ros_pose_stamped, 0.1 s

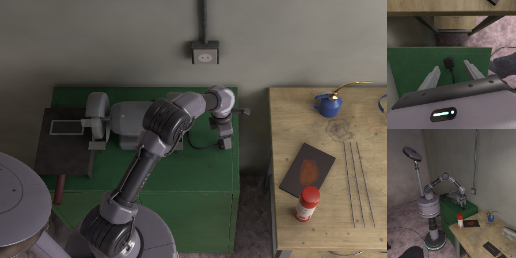R 372 -421 113, -1 -8 -100, -100 2 1, 70. Camera -443 -192 1763, 47 -7 -88, -22 -98 -4
pose: {position: {x: 0.3719, y: -0.4210, z: 0.1131}, orientation: {x: 0.701, y: -0.712, z: 0.026, w: 0.032}}
gripper: {position: 0.0702}

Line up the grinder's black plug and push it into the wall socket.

pose: {position: {x: 0.3805, y: -0.4160, z: 0.0897}, orientation: {x: 0.713, y: -0.700, z: 0.031, w: 0.030}}
